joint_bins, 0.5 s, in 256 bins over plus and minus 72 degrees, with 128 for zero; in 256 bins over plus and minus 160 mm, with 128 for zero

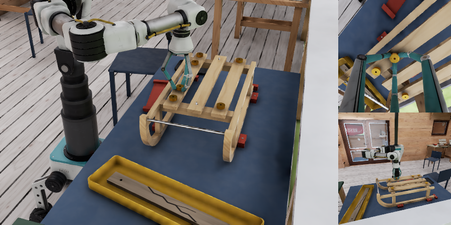R joints 100 49 -91 99 -86 92 -146, 524 -180 187, 0 0 -100, 96 29 0, 25, tips 0 -19 199, 16 10 199, -16 9 198. Torso joints 292. Base. Camera 795 -1445 907, -20 82 -54, 97 24 1

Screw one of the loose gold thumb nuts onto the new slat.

133 130 128 113 130 132 111 15 128 128 128 127 128 128 128 127 128 127 128 128 128
